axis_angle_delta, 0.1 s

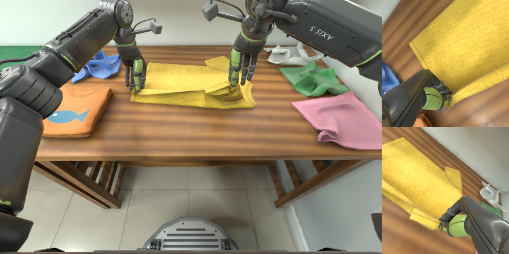R 504 -127 106, -27 3 -96, 96 -10 -27, 0, tips 15 41 125, 22 52 126, 6 51 126, -13 47 121, -28 49 109. L 564 183 33, -61 6 -79, -78 8 62, 0, tips 16 -40 125, 22 -52 126, 4 -49 124, -12 -48 122, -27 -49 110. Base. Head 0 52. Camera 98 0 401, 62 0 -78, 0 -100 0

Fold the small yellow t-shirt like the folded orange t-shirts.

right position: 2.6 -0.2 -1.2; rotation: 0.00 1.00 0.00 2.1; thumb: 0.7 4.2 -2.6; index: -0.4 -2.5 -1.3; middle: -0.1 -1.3 -0.7; little: 0.0 0.0 0.0
left position: 0.0 0.0 0.0; thumb: 0.5 -4.3 -2.6; index: -0.4 2.6 -1.3; middle: 0.1 0.9 -0.5; ring: 0.0 0.0 0.0; little: 0.0 0.0 0.0
base: 0.0 0.0 0.0
head: 0.1 0.0
